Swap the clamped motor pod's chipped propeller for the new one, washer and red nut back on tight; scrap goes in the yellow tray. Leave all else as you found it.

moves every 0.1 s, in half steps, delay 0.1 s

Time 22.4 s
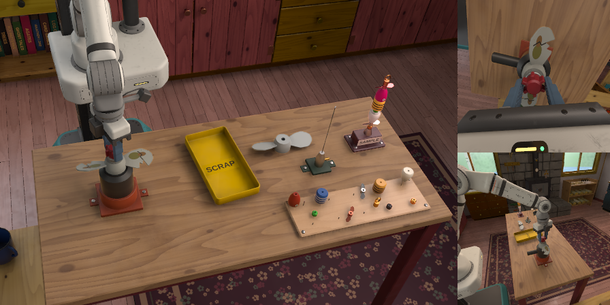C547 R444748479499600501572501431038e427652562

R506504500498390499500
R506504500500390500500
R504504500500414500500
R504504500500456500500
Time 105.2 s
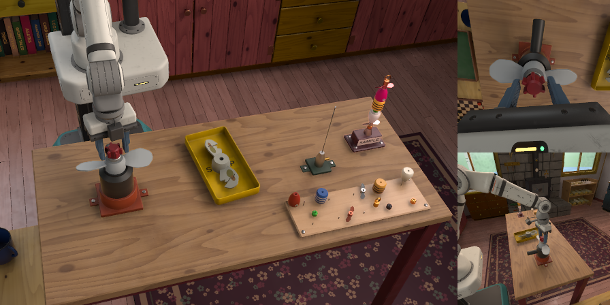C547 R444748479500600500589500546049e427652562

R503504499500474500500
R504504500499430502500
R504502500499400502500
R503502499500388500500
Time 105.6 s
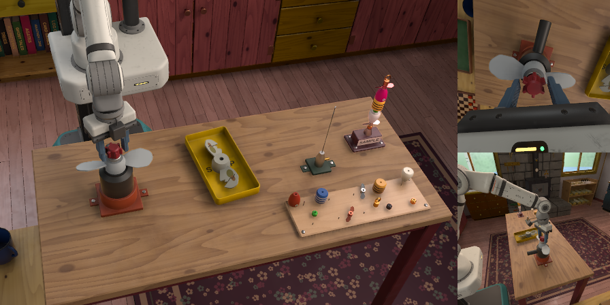C547 R444748479500600500569500573049e427652563

R503504499500386500500
R503504499499388502500
R503504499499388502500
R503504499499386502500
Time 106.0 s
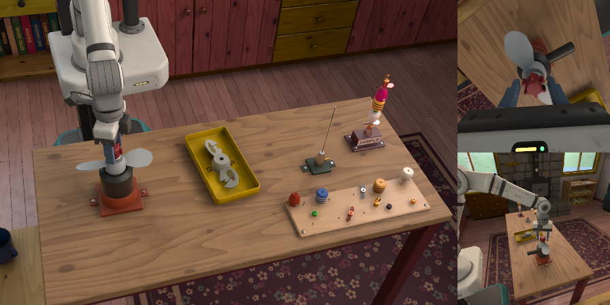C547 R444748479500600500493500600049e427652563

R503504499502386501500
R504502500502386501500
R503504499499386502500
R503504499499388502500
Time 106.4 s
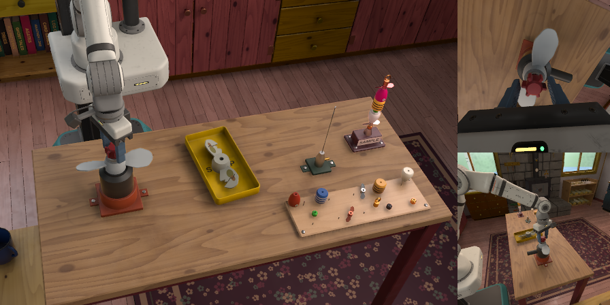C547 R444748479500600500421500562049e427652563

R503502499499388502500
R503504497500386500500
R503504499500386500500
R503504499499386502500
